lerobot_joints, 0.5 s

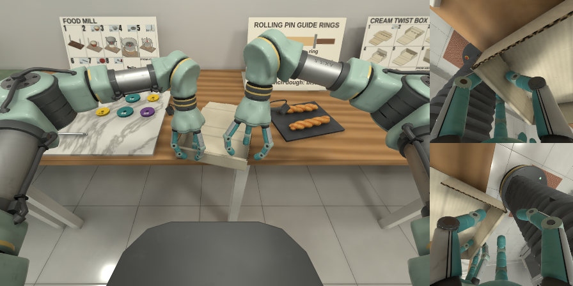R joints 93 27 -81 99 -114 121 45, 457 -85 87, -23 9 -97, -95 21 24, 62, tips 0 -39 146, 34 20 146, -34 19 147. L joints 94 22 -93 89 -109 111 16, 488 69 34, -24 -5 -97, 94 -27 -22, 29, tips 0 18 148, 21 -14 149, -19 -14 148. Torso joints 248. Base. Head 0 46. Camera 125 0 465, 68 0 -73, 0 -100 0
{"right_j1.pos": 93.1, "right_j2.pos": 27.3, "right_j3.pos": -81.3, "right_j4.pos": 99.1, "right_j5.pos": -114.2, "right_j6.pos": 121.2, "right_j7.pos": 45.4, "right_grip.pos": 44, "right_thumb_x.pos": 0.0, "right_thumb_y.pos": -39.2, "right_thumb_z.pos": 146.4, "right_index_x.pos": 33.8, "right_index_y.pos": 19.7, "right_index_z.pos": 146.3, "right_middle_x.pos": -33.7, "right_middle_y.pos": 19.4, "right_middle_z.pos": 146.7, "left_j1.pos": 94.0, "left_j2.pos": 22.0, "left_j3.pos": -92.7, "left_j4.pos": 89.5, "left_j5.pos": -109.4, "left_j6.pos": 110.9, "left_j7.pos": 15.8, "left_grip.pos": 20, "left_thumb_x.pos": 0.0, "left_thumb_y.pos": 18.5, "left_thumb_z.pos": 148.4, "left_index_x.pos": 20.7, "left_index_y.pos": -14.1, "left_index_z.pos": 148.6, "left_middle_x.pos": -19.0, "left_middle_y.pos": -13.8, "left_middle_z.pos": 148.0, "t1.pos": 248.1, "forward.pos": 0.0, "left.pos": 0.0, "turn_left.pos": 0.0, "pan.pos": -0.1, "tilt.pos": 45.8}

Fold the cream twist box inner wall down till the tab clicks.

{"right_j1.pos": 88.7, "right_j2.pos": 25.6, "right_j3.pos": -75.9, "right_j4.pos": 94.8, "right_j5.pos": -110.1, "right_j6.pos": 118.5, "right_j7.pos": 43.0, "right_grip.pos": 44, "right_thumb_x.pos": 0.0, "right_thumb_y.pos": -39.3, "right_thumb_z.pos": 146.3, "right_index_x.pos": 34.7, "right_index_y.pos": 19.3, "right_index_z.pos": 146.1, "right_middle_x.pos": -33.9, "right_middle_y.pos": 19.5, "right_middle_z.pos": 146.7, "left_j1.pos": 93.5, "left_j2.pos": 22.0, "left_j3.pos": -91.9, "left_j4.pos": 89.4, "left_j5.pos": -110.2, "left_j6.pos": 111.9, "left_j7.pos": 15.4, "left_grip.pos": 10, "left_thumb_x.pos": 0.0, "left_thumb_y.pos": 6.5, "left_thumb_z.pos": 143.4, "left_index_x.pos": 15.8, "left_index_y.pos": -6.5, "left_index_z.pos": 146.4, "left_middle_x.pos": -11.5, "left_middle_y.pos": -4.9, "left_middle_z.pos": 144.5, "t1.pos": 246.7, "forward.pos": 0.0, "left.pos": 0.1, "turn_left.pos": 0.0, "pan.pos": -0.1, "tilt.pos": 45.8}
